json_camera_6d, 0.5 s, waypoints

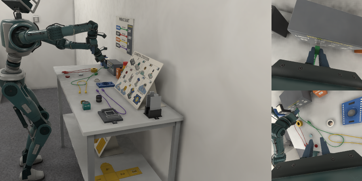R -320 -292 1852, -12 71 70, 34 69 -64, 24. L -259 -206 2174, 44 77 47, 39 31 -87, 15. Base. Camera 572, 4 -95 -32
{"right": {"position": [-0.320, -0.292, 1.852], "rotation": [0.933, -0.163, 0.321, 0.340, 0.690, -0.639], "gripper": 0.024}, "left": {"position": [-0.259, -0.206, 2.174], "rotation": [0.809, -0.565, 0.164, 0.390, 0.307, -0.868], "gripper": 0.015}, "base": [0.000, 0.000, 0.000]}

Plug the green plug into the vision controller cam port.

{"right": {"position": [-0.320, -0.292, 1.852], "rotation": [0.933, -0.163, 0.321, 0.340, 0.690, -0.639], "gripper": 0.024}, "left": {"position": [-0.249, -0.207, 2.179], "rotation": [0.808, -0.566, 0.163, 0.390, 0.307, -0.868], "gripper": 0.000}, "base": [0.000, 0.000, 0.000]}
